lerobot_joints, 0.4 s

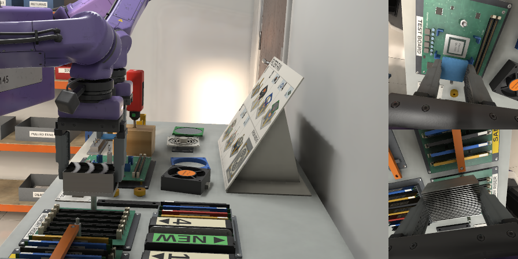R joints 102 69 83 102 58 114 71, 495 -347 137, 0 0 -100, -97 -26 0, 79. L joints 127 16 61 116 -43 -72 29, 366 5 104, 0 -1 -100, 96 26 0, 39. Torso joints 705. Base. Camera 869 -1080 415, -26 94 -24, 96 28 4
{"right_j1.pos": 102.2, "right_j2.pos": 68.7, "right_j3.pos": 82.6, "right_j4.pos": 102.1, "right_j5.pos": 57.6, "right_j6.pos": 114.0, "right_j7.pos": 70.7, "right_grip.pos": 84, "left_j1.pos": 126.5, "left_j2.pos": 16.1, "left_j3.pos": 60.9, "left_j4.pos": 116.3, "left_j5.pos": -42.8, "left_j6.pos": -72.2, "left_j7.pos": 29.3, "left_grip.pos": 42, "t1.pos": 705.2, "forward.pos": 0.0, "left.pos": 0.0, "turn_left.pos": 0.0}

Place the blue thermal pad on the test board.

{"right_j1.pos": 102.3, "right_j2.pos": 68.8, "right_j3.pos": 82.6, "right_j4.pos": 102.4, "right_j5.pos": 57.5, "right_j6.pos": 114.1, "right_j7.pos": 70.8, "right_grip.pos": 74, "left_j1.pos": 121.1, "left_j2.pos": 15.3, "left_j3.pos": 55.0, "left_j4.pos": 117.9, "left_j5.pos": -53.6, "left_j6.pos": -65.1, "left_j7.pos": 30.1, "left_grip.pos": 40, "t1.pos": 705.7, "forward.pos": 0.0, "left.pos": 0.0, "turn_left.pos": 0.0}
